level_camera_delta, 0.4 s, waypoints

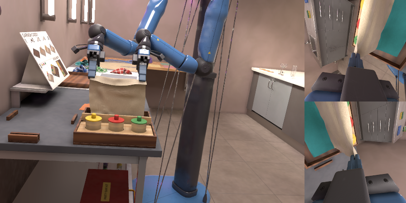R -231 205 1081, 7 77 -64, 8 -64 -76, 2. L -22 204 1103, 7 77 -64, -8 64 76, 2. Base. Camera 1286, 3 26 97, 99 -10 0

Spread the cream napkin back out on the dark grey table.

R498515508501500500501 L498515509500500500501 B500500500
